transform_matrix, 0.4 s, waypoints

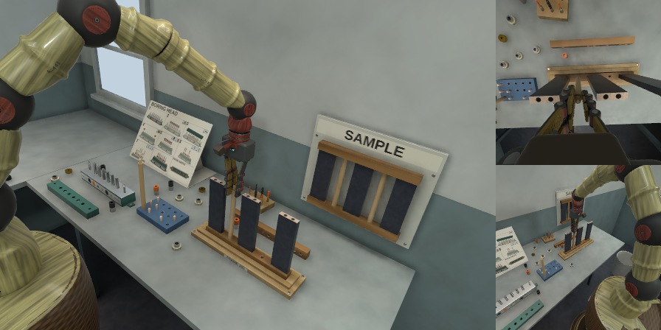R 565 -307 243, 0 0 -100, -20 -98 0, 14. Base. Camera -219 -688 812, 80 35 -48, 44 -89 9
matrix: 0.979 -0.202 0.002 0.565 -0.202 -0.979 0.004 -0.307 0.001 -0.005 -1.000 0.243; gripper: 0.014
base: 0.000 0.000 0.000

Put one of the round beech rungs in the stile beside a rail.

gripper: 0.030
